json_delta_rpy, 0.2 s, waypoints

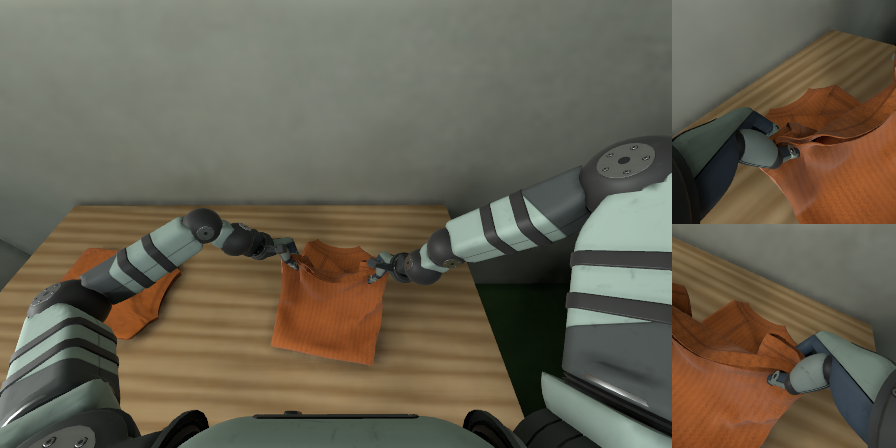R 424 -93 160, -17 46 -87, 95 -17 -28, 0, tips 12 28 105, 18 40 105, 3 41 106, -10 39 103. L 460 107 161, -33 -42 -84, -94 20 27, 0, tips 13 -32 105, 18 -42 106, 3 -41 107, -10 -38 102. Base. Head 0 52. Camera 130 1 764, 61 0 -79, 0 -100 0

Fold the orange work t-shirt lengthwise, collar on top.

{"right": {"position": {"x": 0.1, "y": 0.3, "z": 1.4}, "rotation": {"roll": 0.0, "pitch": 0.1, "yaw": 0.0}, "thumb": {"thumb_x": 7.1, "thumb_y": 42.5, "thumb_z": -26.0}, "index": {"index_x": -4.0, "index_y": -23.4, "index_z": -14.5}, "middle": {"middle_x": 1.4, "middle_y": -14.3, "middle_z": -8.5}, "ring": {"ring_x": 0.2, "ring_y": -0.3, "ring_z": -0.5}}, "left": {"position": {"x": 0.1, "y": 0.3, "z": 0.3}, "thumb": {"thumb_x": 6.2, "thumb_y": -39.9, "thumb_z": -26.1}, "index": {"index_x": -3.1, "index_y": 24.2, "index_z": -13.4}, "middle": {"middle_x": 1.3, "middle_y": 15.5, "middle_z": -9.6}, "ring": {"ring_x": -0.8, "ring_y": -0.6, "ring_z": 0.6}}, "base": {"forward": 0.3, "left": 0.0, "turn_left": 0.0}, "head": {"pan": 0.1, "tilt": 0.1}}
